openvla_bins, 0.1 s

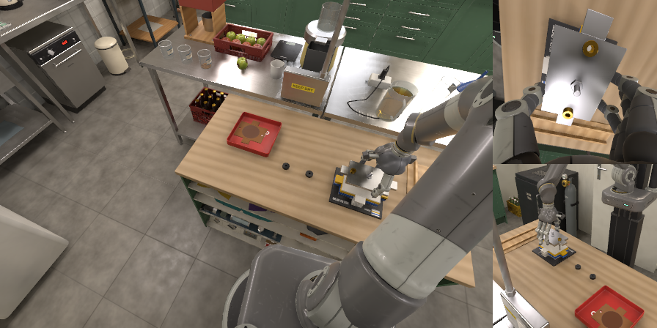R 492 52 851, 0 54 84, 15 -83 53, 138, tips 0 -66 179, 30 70 178, 0 95 176, -30 55 179. Base. Camera 1730, 0 -55 -83

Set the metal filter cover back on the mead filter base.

129 130 131 128 128 128 206 128 128 128 128 128 128 128 128 128 128 128 128 128 128 128
